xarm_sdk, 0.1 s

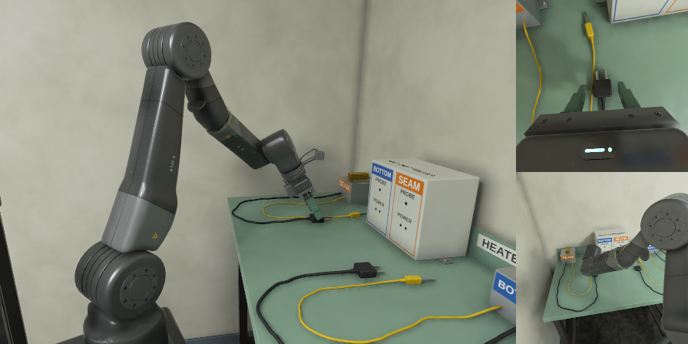R 598 77 33, 45 -21 -87, -43 -90 0, 58. Camera 17 -554 355, 50 83 -24, 85 -52 0
arm.set_servo_cartesian([597.6, 76.7, 32.9, 179.8, -29.9, -25.2])
arm.set_gripper_position(451)

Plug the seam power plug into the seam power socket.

arm.set_servo_cartesian([598.7, 74.9, 20.1, 179.9, -29.8, -25.2])
